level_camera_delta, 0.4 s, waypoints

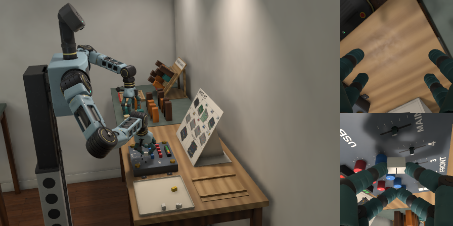R -147 810 1744, 8 88 47, -99 0 16, 17, tips 19 -16 130, 19 17 131, -19 7 127, -19 -6 127. L -252 746 2149, 0 100 0, 44 0 90, 80, tips 19 48 131, 19 -48 131, -19 -47 131, -19 47 131. Base. Camera 902, -2 34 94, 100 4 0

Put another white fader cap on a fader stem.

R462499577500462500485t500511496i500484494m500495497r500504497 L500500501500500500501t500500500i500500500m500500500r500500500 B500500500
